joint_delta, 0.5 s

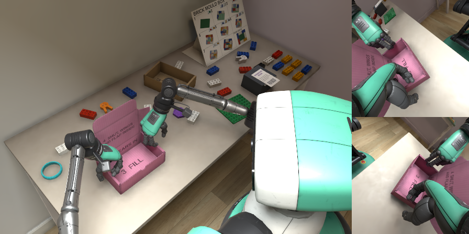R joints 63 28 -51 84 73 -89 -47, 520 -95 83, 2 -25 -97, 0 97 -25, 30, tips 15 21 125, 23 66 124, 6 68 124, -10 40 66, -22 39 59. L joints 70 37 -62 84 85 -83 -50, 520 132 82, 1 25 -97, 1 97 25, 32, tips 15 -22 124, 23 -65 123, 7 -72 125, -10 -40 66, -22 -39 59. Torso joints 244. Base. Camera 8 378 945, 46 -51 -73, -70 -71 5

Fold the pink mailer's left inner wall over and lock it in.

R504503497503497484505513t500500500i503518503m501509503r500499501l500500500 L527505512522505458531510t500501500i502479504m500500500r500500500l501500500 T498 B500500500
